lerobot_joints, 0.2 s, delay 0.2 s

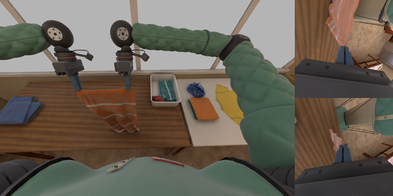R joints 87 21 -80 121 117 -94 12, 458 93 461, -42 -1 -91, -91 -2 42, 3. L joints 110 72 -104 135 120 -100 -24, 452 326 462, -42 -2 -91, -91 -3 42, 3. Torso joints 846. Base. Head 0 52. Camera 138 5 797, 61 0 -79, 0 -100 0
{"right_j1.pos": 87.3, "right_j2.pos": 20.8, "right_j3.pos": -80.3, "right_j4.pos": 121.4, "right_j5.pos": 116.8, "right_j6.pos": -94.2, "right_j7.pos": 11.9, "right_grip.pos": 2, "left_j1.pos": 110.2, "left_j2.pos": 72.4, "left_j3.pos": -104.0, "left_j4.pos": 134.9, "left_j5.pos": 120.1, "left_j6.pos": -100.1, "left_j7.pos": -24.5, "left_grip.pos": 2, "t1.pos": 846.0, "forward.pos": 0.0, "left.pos": 0.0, "turn_left.pos": 0.0, "pan.pos": 0.0, "tilt.pos": 52.1}

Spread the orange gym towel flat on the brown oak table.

{"right_j1.pos": 84.8, "right_j2.pos": 21.2, "right_j3.pos": -82.1, "right_j4.pos": 117.3, "right_j5.pos": 113.3, "right_j6.pos": -94.8, "right_j7.pos": 6.7, "right_grip.pos": 1, "left_j1.pos": 107.7, "left_j2.pos": 69.9, "left_j3.pos": -106.8, "left_j4.pos": 130.5, "left_j5.pos": 115.9, "left_j6.pos": -97.6, "left_j7.pos": -27.9, "left_grip.pos": 0, "t1.pos": 843.9, "forward.pos": 0.0, "left.pos": 0.0, "turn_left.pos": 0.0, "pan.pos": 0.1, "tilt.pos": 51.9}
